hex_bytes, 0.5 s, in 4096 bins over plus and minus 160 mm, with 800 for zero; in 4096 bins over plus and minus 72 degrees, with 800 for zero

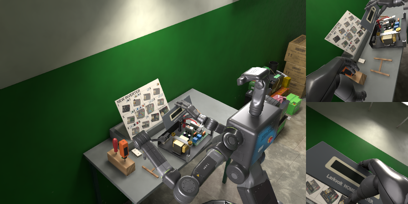R 168 1142 1504, -77 42 49, -34 -91 25, 96, tips 15 -1 126, 22 114 121, 3 109 125, -12 110 120, -28 113 96. L -54 1104 1098, 0 100 1, 11 1 -99, 57, tips 15 -11 124, 23 -82 125, 6 -83 125, -10 -40 66, -21 -39 60. Base. Camera 1375, 0 57 82, 100 1 0

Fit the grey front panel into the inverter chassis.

8217B884F7EA7E28112398008008008008008008008008008008008008008008008067F97FD80080080067F800800800800800800800800800800800800800800800800800800
